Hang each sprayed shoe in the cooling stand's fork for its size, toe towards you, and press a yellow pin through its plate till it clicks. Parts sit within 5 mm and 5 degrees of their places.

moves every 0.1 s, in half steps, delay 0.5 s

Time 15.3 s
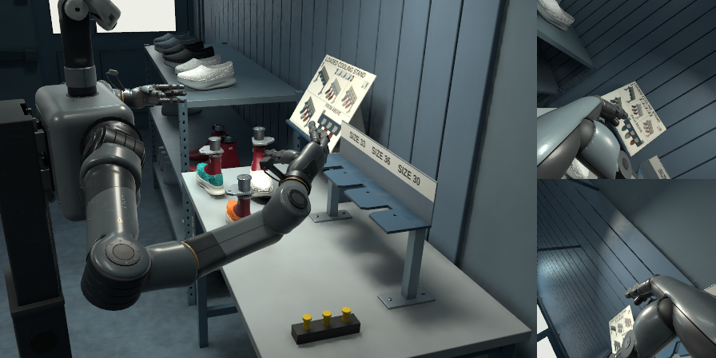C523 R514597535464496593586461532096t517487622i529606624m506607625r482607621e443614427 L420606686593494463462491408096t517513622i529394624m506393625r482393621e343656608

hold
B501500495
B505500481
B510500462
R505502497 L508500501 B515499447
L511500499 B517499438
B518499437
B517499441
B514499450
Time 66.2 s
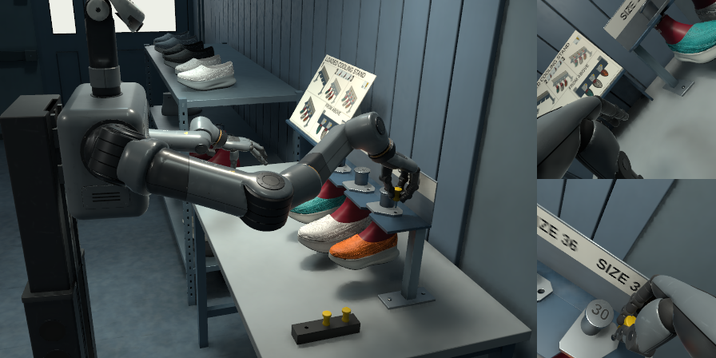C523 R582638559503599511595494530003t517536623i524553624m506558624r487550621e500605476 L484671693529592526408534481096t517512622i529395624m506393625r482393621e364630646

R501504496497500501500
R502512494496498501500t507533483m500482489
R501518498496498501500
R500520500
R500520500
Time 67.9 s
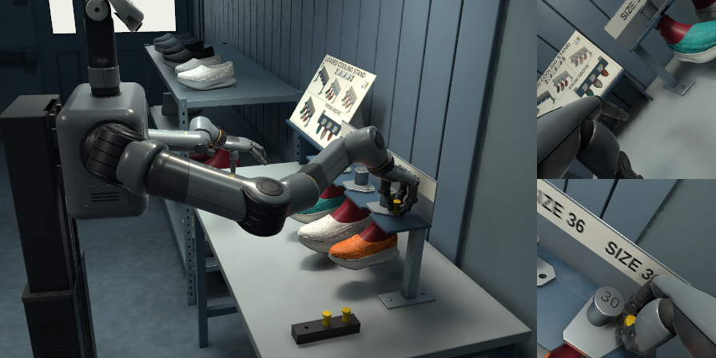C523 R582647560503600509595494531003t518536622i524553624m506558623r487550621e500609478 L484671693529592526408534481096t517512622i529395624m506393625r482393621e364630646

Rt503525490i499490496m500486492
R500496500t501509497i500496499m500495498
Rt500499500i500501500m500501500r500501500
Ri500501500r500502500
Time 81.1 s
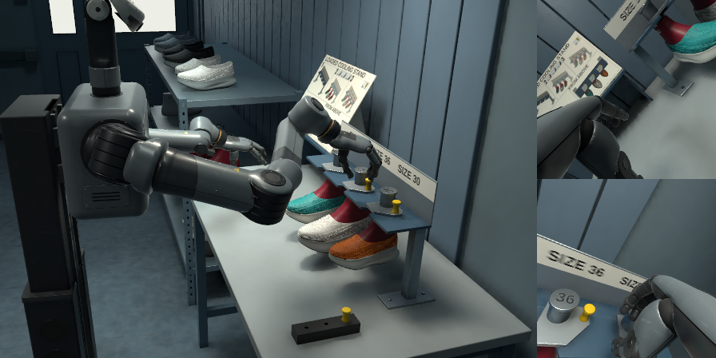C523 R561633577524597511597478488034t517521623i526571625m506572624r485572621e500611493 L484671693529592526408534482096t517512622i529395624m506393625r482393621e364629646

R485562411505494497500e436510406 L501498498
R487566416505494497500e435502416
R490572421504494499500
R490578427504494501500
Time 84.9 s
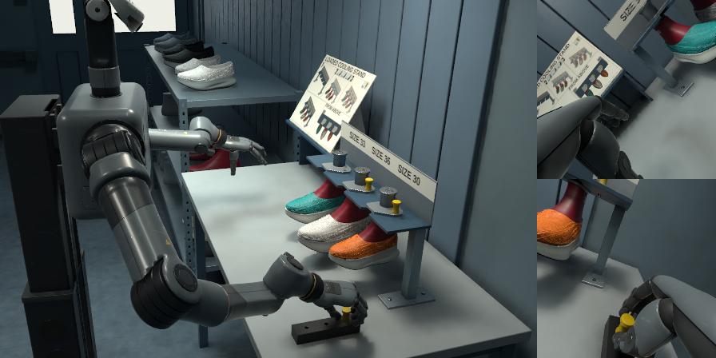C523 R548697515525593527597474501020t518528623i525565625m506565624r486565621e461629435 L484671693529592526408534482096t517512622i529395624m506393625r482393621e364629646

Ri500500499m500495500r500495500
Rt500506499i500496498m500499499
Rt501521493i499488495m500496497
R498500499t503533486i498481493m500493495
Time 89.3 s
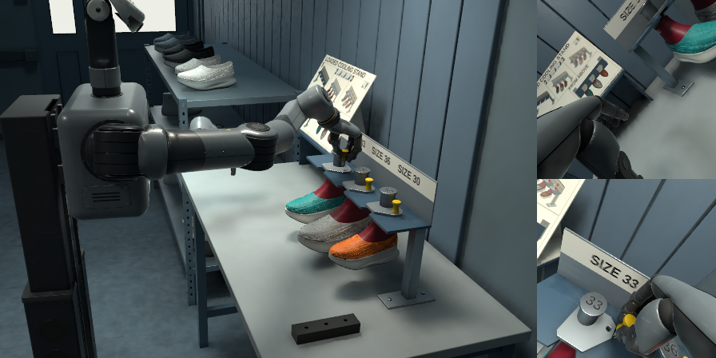C523 R558637628503599517595492529004t517535622i524555624m506557625r487551621e494597527 L484671693529592526408534482096t517512622i529395624m506393625r482393621e364629646

hold
hold
R500504500497500497500
R500508500491498495500
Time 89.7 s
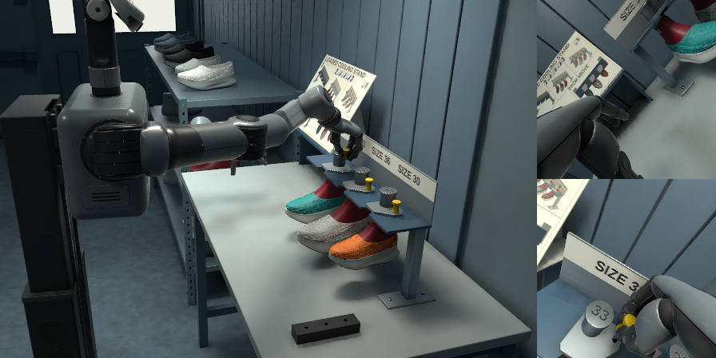C523 R559637631504598518595491529004t517535622i524555624m506557625r487551621e489595535 L484671693529592526408534482096t517512622i529395624m506393625r482393621e364629646

R500508500491498495500e491492516
R499508502493500496500e490490511
R503512499497500497500e498496508
R500518500e499500502
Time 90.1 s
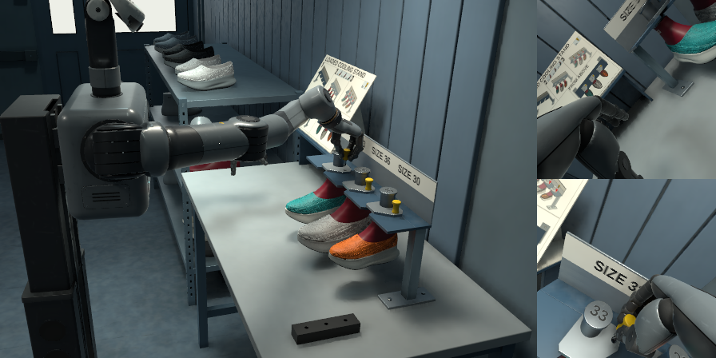C523 R560638631504598518595491529004t517535622i524555624m506557625r487551621e489595535 L484671693529592526408534482096t517512622i529395624m506393625r482393621e364629646

R501520498
R501520498
R500522500
R499526502e494504504
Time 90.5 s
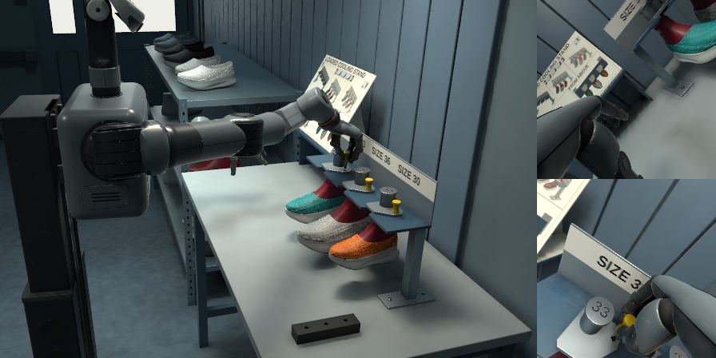C523 R560640631507599512595489530004t517535622i524555624m506557625r487551621e487594538 L484671693529592526408534482096t517512622i529395624m506393625r482393621e364629646

R500526500e499500504
R500528500e497504503 L502502501
R500526500
hold
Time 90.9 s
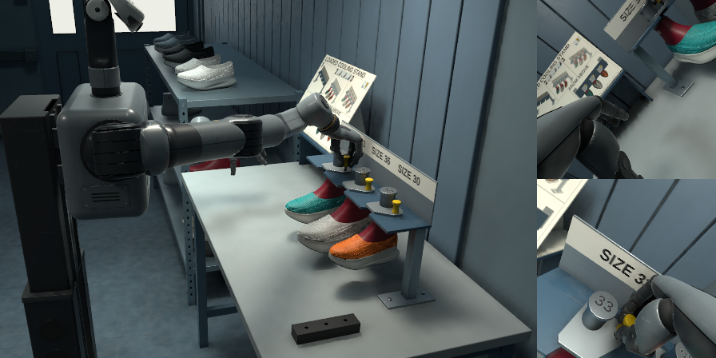C523 R560643630508599512595489530004t517536622i524555624m506557625r487551621e486595538 L484671692529592526408534482096t517512622i529395624m506393625r482393621e364629646

R500506500
R500498500
R500496500
R500496500
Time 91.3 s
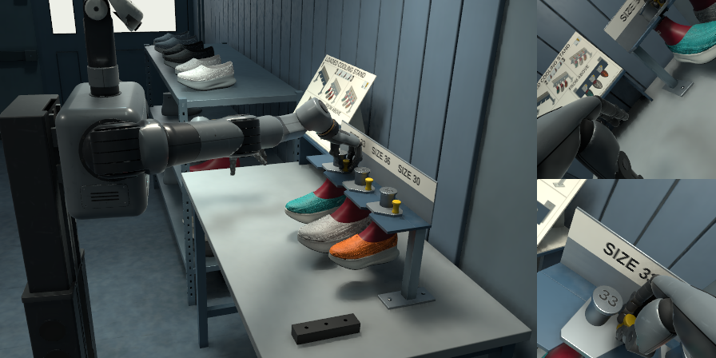C523 R560646631509599512594488531004t517536622i524555624m506557624r487551621e486595539 L483671692529592526408534482096t517512622i529395624m506393625r482393621e364629646

hold
hold
R500498500t503517494i499491497m500492496e501490503
Rt501500500i500499500m500499500e501488503
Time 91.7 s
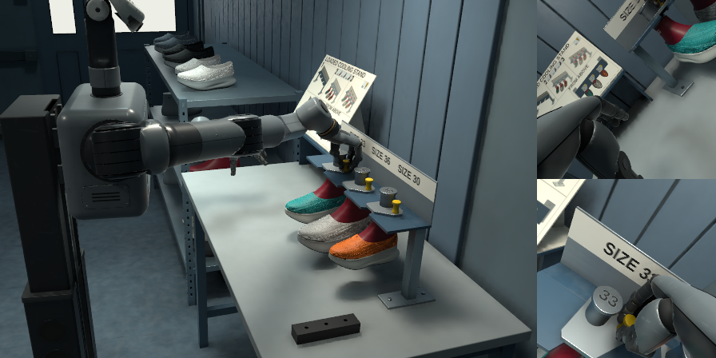C523 R560646631508599512595489530004t517536622i524555624m506557625r487551621e486594538 L484672693529592526408534482096t517512622i529395624m506393625r482393621e364629646

Rt500499500i500501500m500501500r500501500
R500500500t500499500i500501500m500502500r500502500
Rt500499499i500502499m500503499r500503500
R500496500t500499500i500502500m500503500r500504500
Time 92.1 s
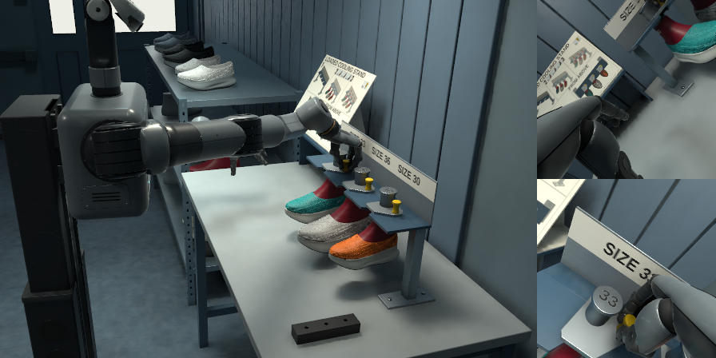C523 R560646631508599512595489530004t517536622i524555624m506557625r487551621e486594538 L484671693529592526408534482096t517512622i529395624m506393625r482393621e364629646

R498482499t500492500i501510500m500510500r499511500
R496468499t500486500i501514500m500513500r499516500e509468492
R495456496t500490501i501511500m500510500r499512500e510458489 Le500498500
R487448494t500496501r499510500
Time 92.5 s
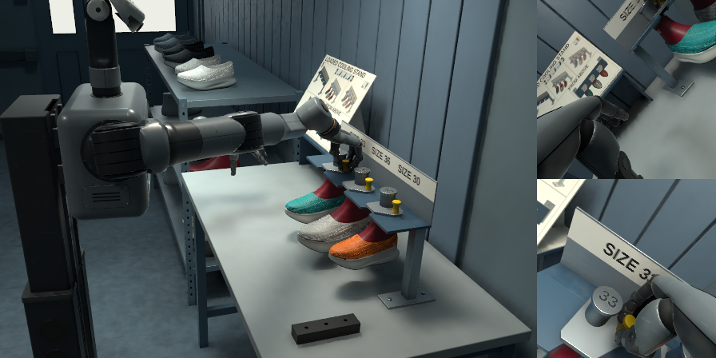C523 R560646631508599512595489531009t517532623i524557625m506559625r487552621e486593539 L484671693529592526408534482096t517512622i529395624m506393625r482393621e364629647

R464446486m500501500
R441444481t500499500i500502500m500501500r500505500
R430446475t500493500i501508500m500507500r499508500e526440445
R428446475t500488500i501513500m500512500r499513500e516444451
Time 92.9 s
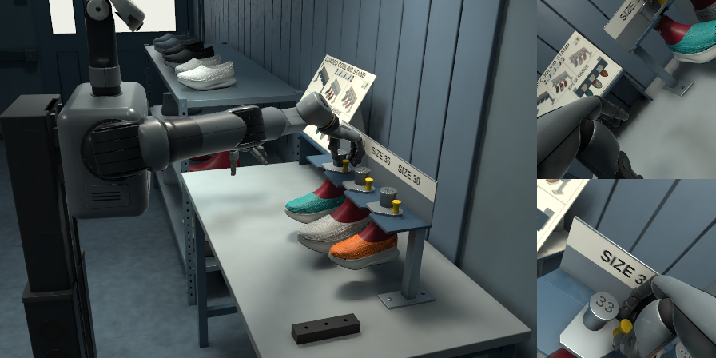C523 R560641631508599512595489530030t517523623i525569624m506570624r486565621e487590538 L484671693529592526408534482096t517512622i529395624m506393625r482393621e364629646

R435454479t500484500i502516500m500516500r499515500e509456461
R448462485t500482500i502517500m500517500r498517500
R461474490t500483500i501515501m500518500r499515499
R475482492t500483498i502516499m500518500r498517499
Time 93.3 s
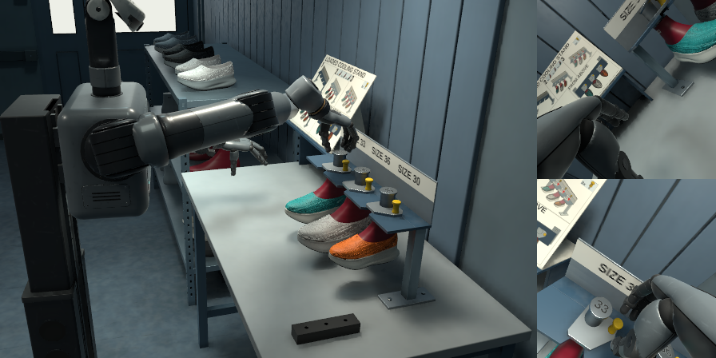C523 R550629628508599512595488530036t517521624i526573624m506573625r485573621e493579529 L484672693529592526408534482096t517512622i529395624m506393625r482393621e364629647

R487492496r499512500
hold
R500500500
hold
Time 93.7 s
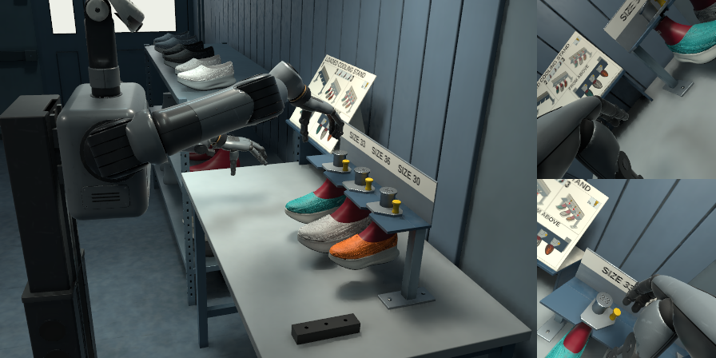C523 R537620623508599512595488530075t517501624i528593625m506592625r483593622e496569519 L484671693529592526408534482096t517512622i529395624m506393625r482393621e364629647

hold
hold
hold
hold
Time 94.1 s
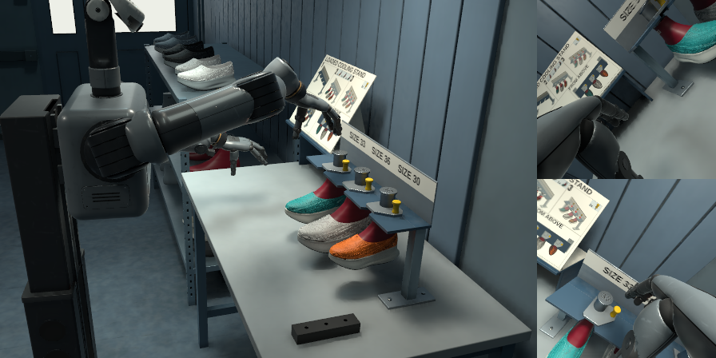C523 R535618623508599512595489530096t517488622i529606624m506607625r482607621e496567518 L484671693529592526408534482096t517512622i529395624m506393625r482393621e364629647

hold
hold
hold
hold
